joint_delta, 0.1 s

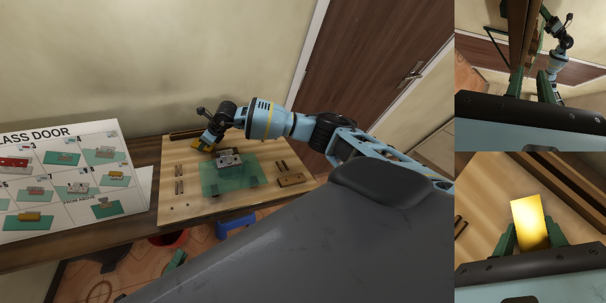R joints 88 38 -75 88 -113 59 9, 619 -154 897, 40 33 -86, 64 -77 0, 50. L joints 20 51 -71 131 -93 -27 20, 268 45 886, 64 -77 0, 1 1 100, 24. Torso joints 452. Base. Head -27 48. Camera 157 -36 1365, 60 -30 -74, -45 -89 0

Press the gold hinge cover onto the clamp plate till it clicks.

R523511513524522530496489 B500500500 E501500
